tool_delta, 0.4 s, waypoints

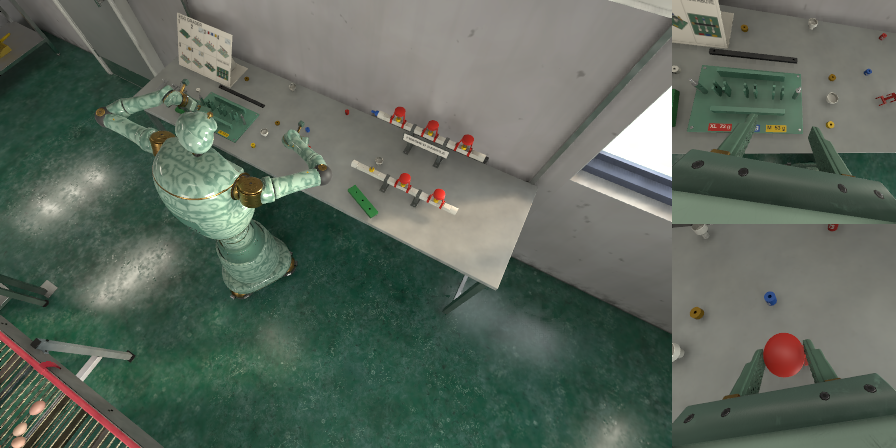R -219 1499 1201, 14 79 59, 97 0 -23, 52. L -714 1333 1300, 40 79 46, 76 0 -65, 72. Base. Camera 2437, -2 91 42, 100 2 0

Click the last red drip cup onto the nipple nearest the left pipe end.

R578536383498502503497 L500500500 B500500500
